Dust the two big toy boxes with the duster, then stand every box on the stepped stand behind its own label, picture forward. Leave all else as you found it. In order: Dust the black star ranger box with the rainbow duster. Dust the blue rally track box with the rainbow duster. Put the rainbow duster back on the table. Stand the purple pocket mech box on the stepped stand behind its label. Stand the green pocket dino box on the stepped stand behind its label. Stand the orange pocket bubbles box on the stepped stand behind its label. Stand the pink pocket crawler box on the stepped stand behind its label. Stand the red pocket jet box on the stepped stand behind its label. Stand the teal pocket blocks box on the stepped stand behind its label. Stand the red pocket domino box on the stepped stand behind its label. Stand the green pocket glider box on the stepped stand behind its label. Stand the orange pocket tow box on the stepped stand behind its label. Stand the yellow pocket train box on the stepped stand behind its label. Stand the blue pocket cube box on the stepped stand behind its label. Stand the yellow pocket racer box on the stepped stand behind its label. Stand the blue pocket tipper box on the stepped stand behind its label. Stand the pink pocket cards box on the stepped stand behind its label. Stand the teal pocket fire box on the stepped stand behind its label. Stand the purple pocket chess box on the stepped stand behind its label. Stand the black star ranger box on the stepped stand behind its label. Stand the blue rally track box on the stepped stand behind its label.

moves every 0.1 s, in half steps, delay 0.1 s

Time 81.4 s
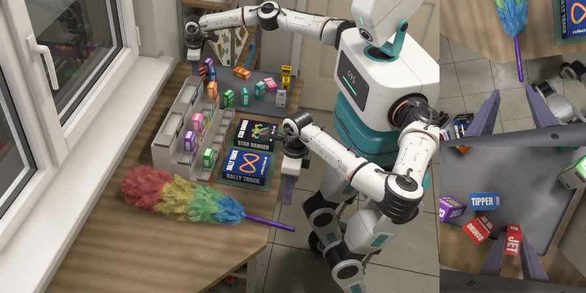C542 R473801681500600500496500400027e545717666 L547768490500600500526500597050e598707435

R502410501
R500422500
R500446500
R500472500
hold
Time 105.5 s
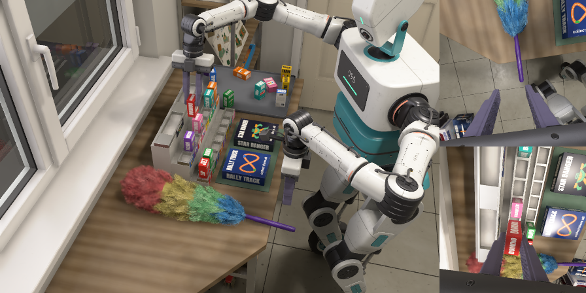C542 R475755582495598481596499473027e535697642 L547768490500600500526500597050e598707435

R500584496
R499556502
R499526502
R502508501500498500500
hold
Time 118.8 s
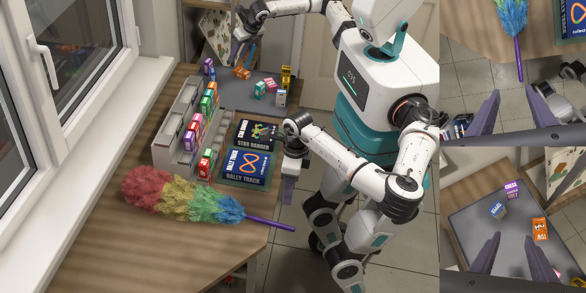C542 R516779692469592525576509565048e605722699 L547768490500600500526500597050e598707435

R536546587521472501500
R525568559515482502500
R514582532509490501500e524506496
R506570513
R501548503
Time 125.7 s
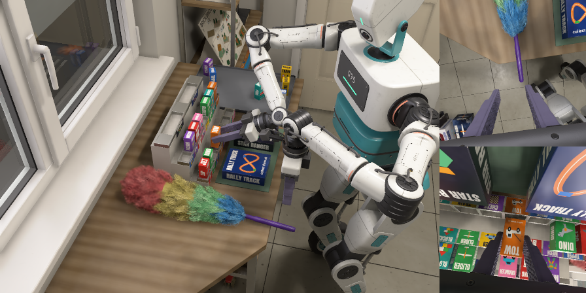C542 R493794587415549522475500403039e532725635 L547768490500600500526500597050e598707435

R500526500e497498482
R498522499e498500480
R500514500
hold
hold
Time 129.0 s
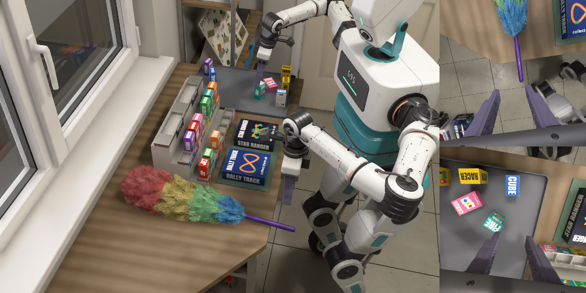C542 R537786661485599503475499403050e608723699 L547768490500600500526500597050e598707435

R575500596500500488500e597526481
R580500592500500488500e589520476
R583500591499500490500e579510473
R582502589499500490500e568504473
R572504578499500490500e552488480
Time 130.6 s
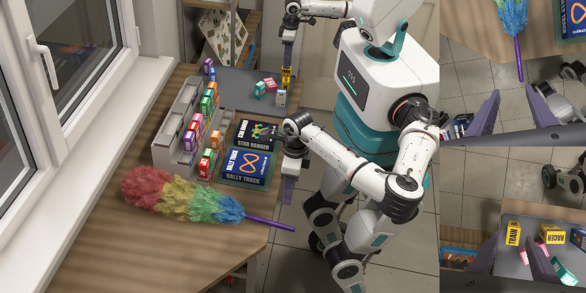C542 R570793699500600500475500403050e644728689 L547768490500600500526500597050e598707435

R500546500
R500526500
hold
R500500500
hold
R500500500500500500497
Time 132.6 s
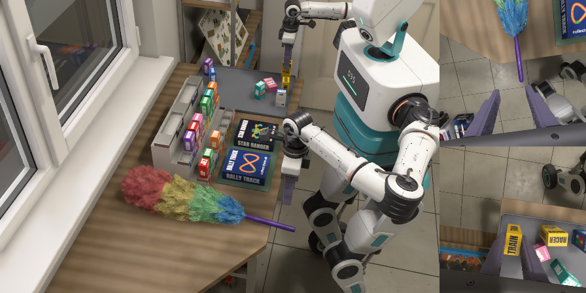C542 R570795699500600500475500403027e644728689 L547768490500600500526500597050e598707435

R501446498e499460506
R499474497e498478503
R500492500e499490502
hold
R500500500
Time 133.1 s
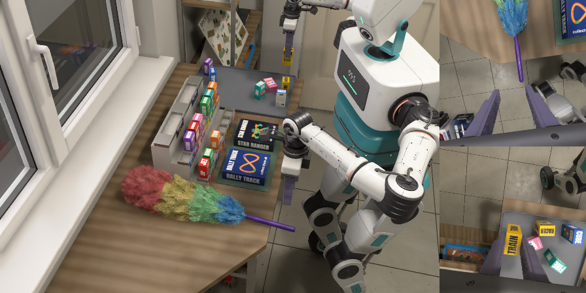C542 R570780699500600500475500403027e644721690 L547768490500600500526500597050e598707435

R498498499
R498480496500498500500
R492460490500494500500e494476506
R475466468500484500500e478468513
R455484443500472500500
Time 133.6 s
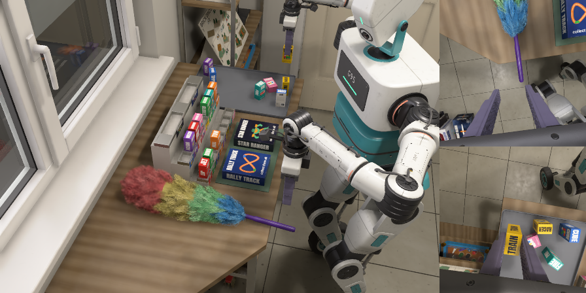C542 R569775698500600500477500403027e643719691 L547768490500600500526500597050e598707435

R435498422500460500500
R424506408500452500500
R421510402500450500500
R422510400500450500500e388498524
R422510400497450501500e381502512
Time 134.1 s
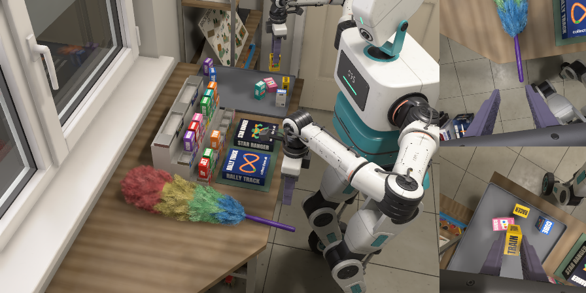C542 R552774677501600501515501401027e623714698 L547768490500600500526500597050e598707435

R421508402497450501500e375502502
R421508402500450500500
R421510402499450502500
R421510402499450502500
R421508402499450502500
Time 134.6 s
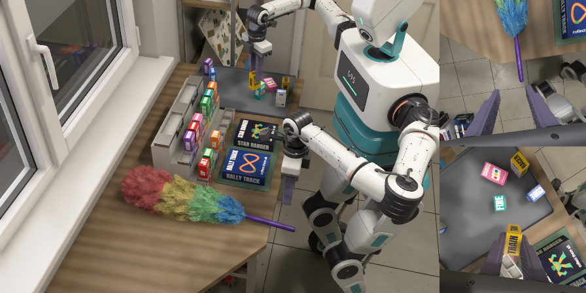C542 R533777652501600501555500417027e588715697 L547768490500600500526500597050e598707435

R420508401499450502500e384500445
R421510402499450502500e392500435
R423510403499450502500e400500426
R425514406499454502500e413502423
R441530427499464502500
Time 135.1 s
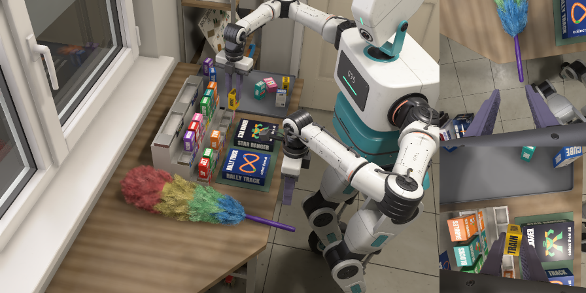C542 R511780625501600501588500452027e556715679 L547768490500600500526500597050e598707435

R460546453499476502500
R482552480499488502500
R494546494
R499526502
hold
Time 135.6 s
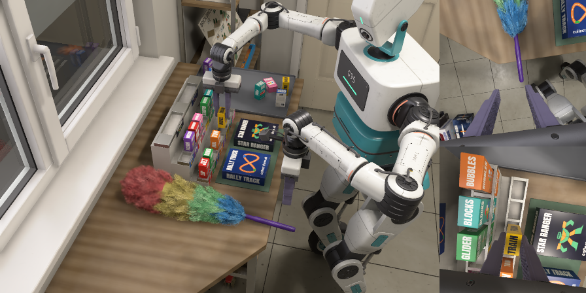C542 R500791610501600501597500475027e546719668 L547768490500600500526500597050e598707435

R500500500
R500500500
hold
R499508502
R501516503
R501518503
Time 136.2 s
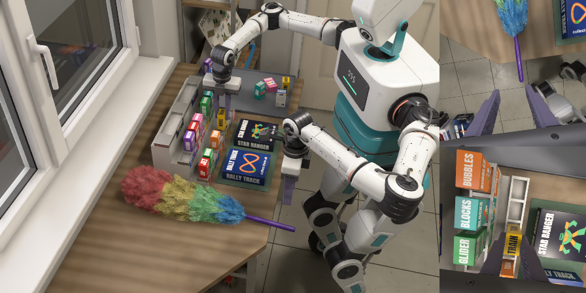C542 R500793611500600500597500475027e547720669 L547768490500600500526500597050e598707435

R500518500
R500518500
R500516500
R500510500
hold
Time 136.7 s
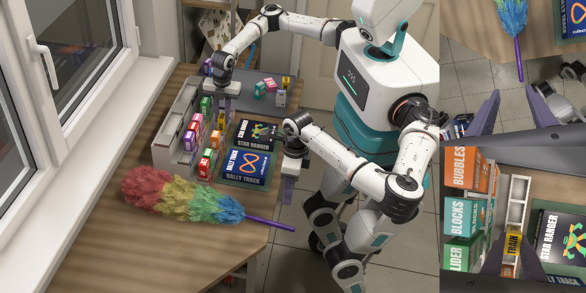C542 R500798611500600500597500475027e547722669 L547768490500600500526500597050e598707435

hold
R500502500500500500511
hold
hold
hold
hold
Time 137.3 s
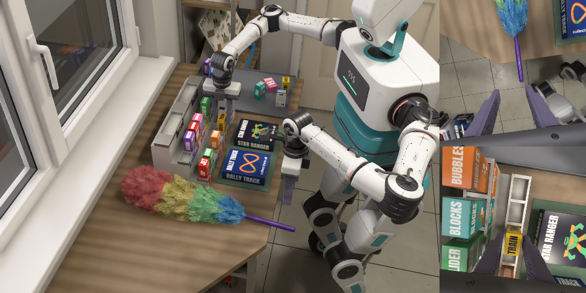C542 R500798611500600500597500475038e547722669 L547768490500600500526500597050e598707435

hold
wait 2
R500476500
R502454501
R507440504500504500500
R518440513501512498500
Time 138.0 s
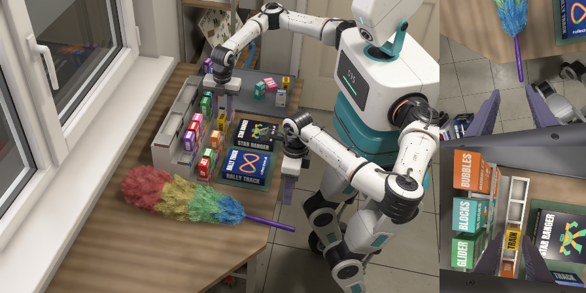C542 R500792611500600500597500474038e547720669 L547768490500600500526500597050e598707435

R543458533500530496500
R569478553500548493500
R586494563499558490500
R593502570502562489500
R597504572504566489500
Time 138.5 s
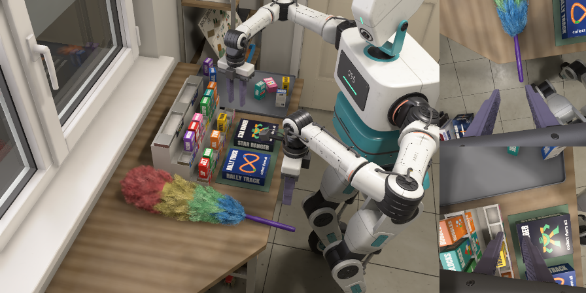C542 R517784623505600499579495439038e558717681 L547768490500600500526500597050e598707435

R597504572504566489500
R595506571505564487500
R595506571507564488500
R596504569507566488500
R594504568509564489500e610492526
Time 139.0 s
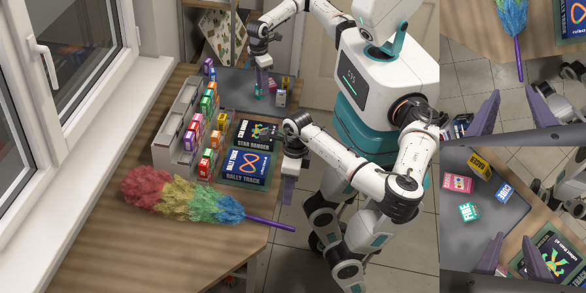C542 R543785643514599498529494404038e584715695 L547768490500600500526500597050e598707435

R582506561509556489500e597496516
R566512549508544491500e580498506
R542522532504528493500
R521530515503512495500
R506522506
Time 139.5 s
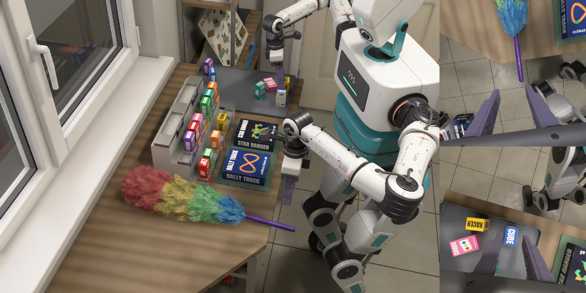C542 R561789656520598497487499401038e609714699 L547768490500600500526500597050e598707435

hold
R500500500500500500500
hold
R498502499500500500496
R498514499
R500528500
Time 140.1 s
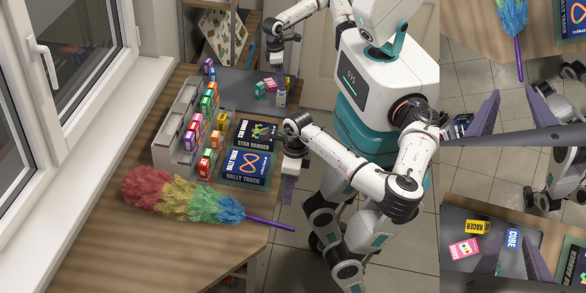C542 R561791656521598497487500401038e609713699 L547768490500600500526500597050e598707435

R500538500
R500544500
R500538500
R500528500
R499516502
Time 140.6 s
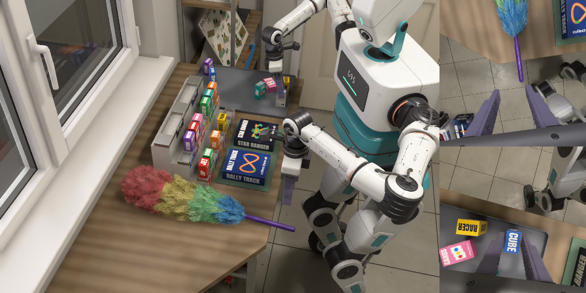C542 R561800656521598497487500401034e606713699 L547768490500600500526500597050e598707435

hold
hold
hold
R500498500500500500497
hold
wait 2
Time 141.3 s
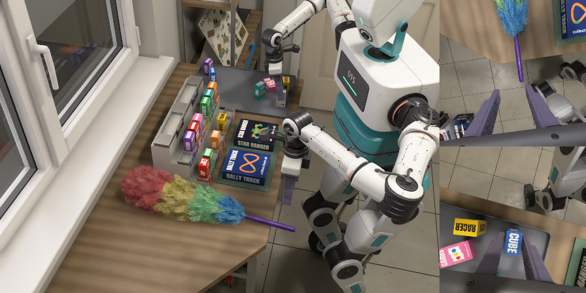C542 R561802657521598497487500401034e605713699 L547768490500600500526500597050e598707435

hold
R500500500500500500497
hold
R500500500500500500497
hold
hold
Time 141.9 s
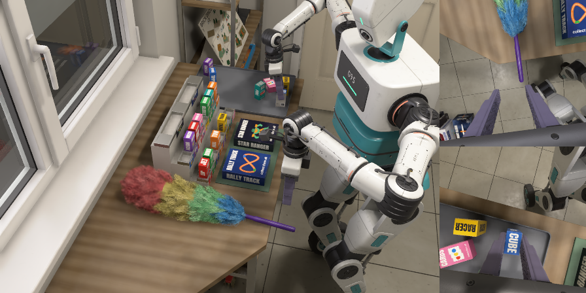C542 R561802657521598497487500401027e605713699 L547768490500600500526500597050e598707435

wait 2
R500478500
R500450500
R500424500
R501410498e518508501
R500422500
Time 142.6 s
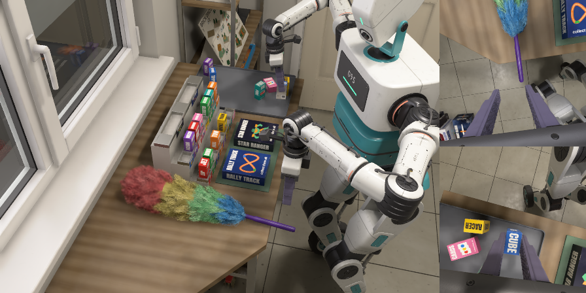C542 R561792656521598497487500401027e608712699 L547768490500600500526500597050e598707435

R500446500
R502474501
R500492500
hold
hold
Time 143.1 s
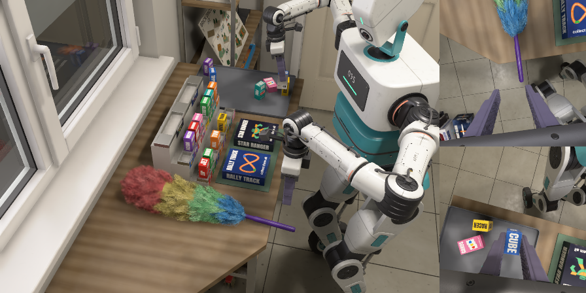C542 R561780656521598497487500401027e610714699 L547768490500600500526500597050e598707435

R485498482502510501500
R468494460502522504500
R446488438502536504500
R431486421504546505500
R422484412504552505500
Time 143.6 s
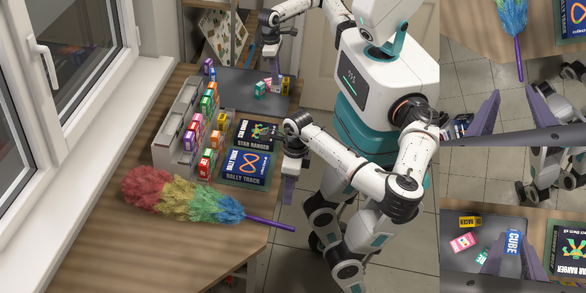C542 R554778649518598496471501404027e600714699 L547768490500600500526500597050e598707435

R420484408501556505500
R420484408500556504500
R420482408500556504500
R420482408500556504500e407492449 Le500502500
R421482406500556504500
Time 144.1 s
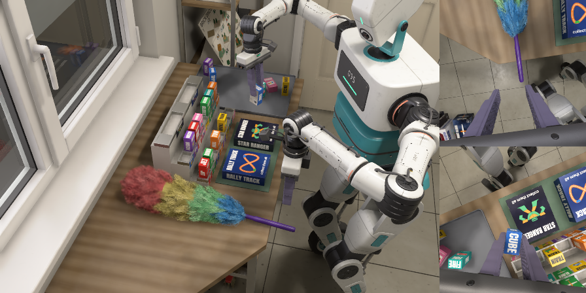C542 R530773621511599490424501435027e570715689 L547768490500600500526500597050e598707435

R420482408498556503500
R420484408496556502500
R418484407495556501500
R418482407495556501500
R420488408495556501500
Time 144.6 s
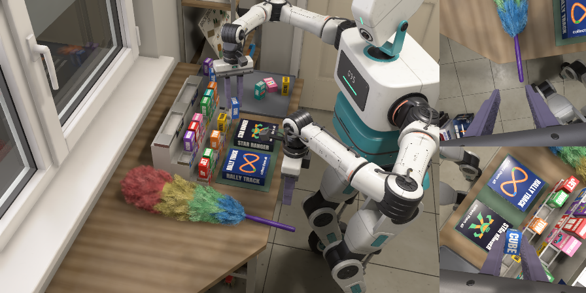C542 R508769595503599484402500482027e548713671 L547768490500600500526500597050e598707435

R422500412495554501500
R433530425493546500500
R448560443495536501500e478518452
R469586470496522502500
R486598489
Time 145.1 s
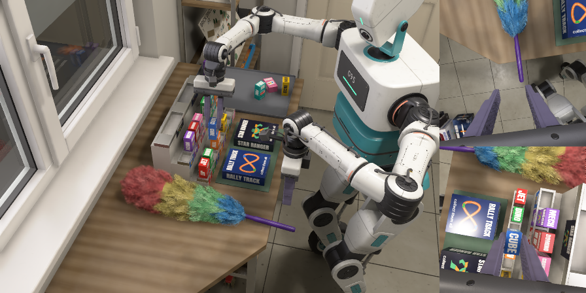C542 R491776574496598480403500523027e536714651 L547768490500600500526500597050e598707435

R496584500497502501500
R499556502
R501528503
hold
hold
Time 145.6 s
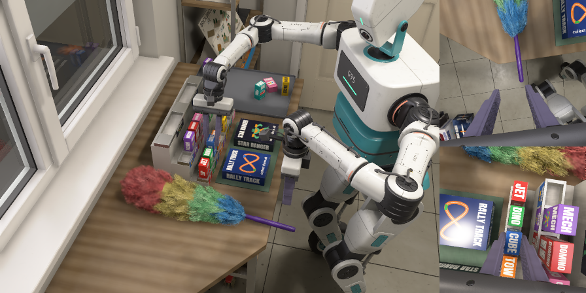C542 R490792574495598479403501525027e536722650 L547768490500600500526500597050e598707435

hold
R499508502
R499514502
R501518503
R502518501
R500518500
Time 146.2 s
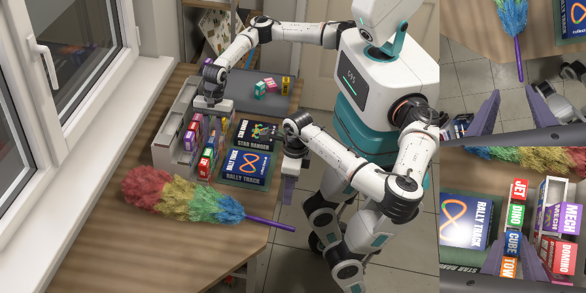C542 R490795574495598479403500525027e536723650 L547768490500600500526500597050e598707435

R498514499
R500508500
hold
hold
R500502500500500500511
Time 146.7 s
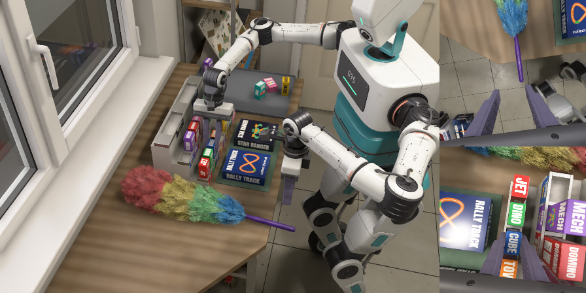C542 R490798574495598479403500525027e536725650 L547768490500600500526500597050e598707435

hold
hold
hold
hold
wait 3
R500478500
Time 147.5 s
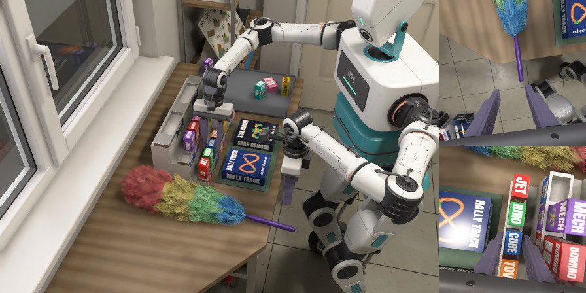C542 R490798574495598479403500525038e536725650 L547768490500600500526500597050e598707435

R502454501
R505438508
R513440517
R533456543500498500500
R554476570501496498500
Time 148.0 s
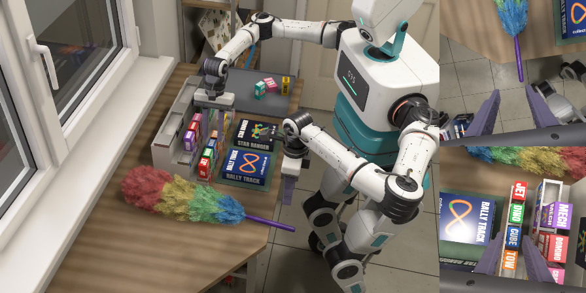C542 R492786576494598479403500525038e537720652 L547768490500600500526500597050e598707435

R565492586501496498500
R570500593501496498500
R572504594501496498500
R572504594501496498500e584490585
R574504595501496498500
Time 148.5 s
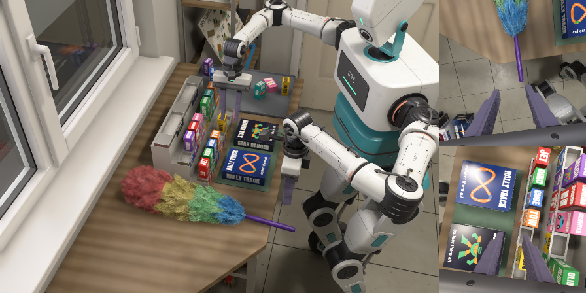C542 R508783598495598479402500522038e552718676 L547768490500600500526500597050e598707435

R574504595501496498500
R572504594501494498500
R572504594
R571504596501496498500
R572502594501496498500
